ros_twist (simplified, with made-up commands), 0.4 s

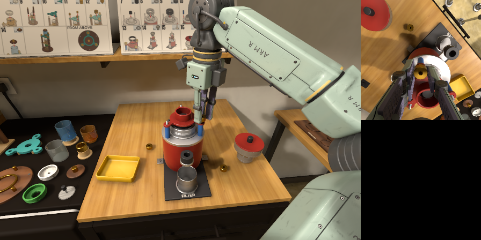R 648 -68 210, 0 1 -100, -76 65 0, 23. Base. Head -1 35. Camera 244 -1 475, 82 -2 -57, -2 -100 0

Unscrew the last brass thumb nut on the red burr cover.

twist: {linear: {x: -0.001, y: 0.001, z: 0.001}, angular: {x: 0.00, y: 0.00, z: 1.56}}
gripper: {position: 0.014}
cmd_vel: {linear: {x: 0.000, y: 0.000}, angular: {z: 0.000}}
head: {pan: 0.00, tilt: 0.00}
